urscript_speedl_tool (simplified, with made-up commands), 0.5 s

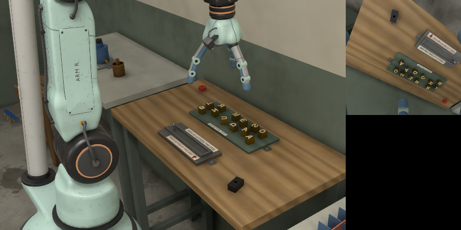R 93 428 972, 0 100 0, -56 0 83, 142, tips 0 -82 147, 71 41 147, -71 41 147. Base. Camera 756, -4 48 88, 100 8 0

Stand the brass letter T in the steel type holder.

speedl(in_tool([0.000, 0.000, 0.000, 0.00, 0.00, 0.00]), a=5)
rq_move(0)
set_thumb([0.000, 0.000, 0.000])
set_index([0.000, 0.000, 0.000])
set_middle([0.000, 0.000, 0.000])
set_base([0.018, 0.141, -0.015])
